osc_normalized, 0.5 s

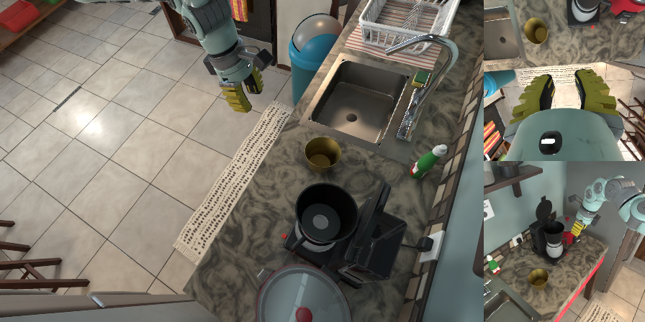R 568 78 1338, 28 3 -96, 6 -100 -1, 34. Camera 801 -221 1746, -35 34 -87, 85 51 -14

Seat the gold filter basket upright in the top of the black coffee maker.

[0.478, 0.462, 0.202, 0.012, -0.297, 0.058, 0.26]
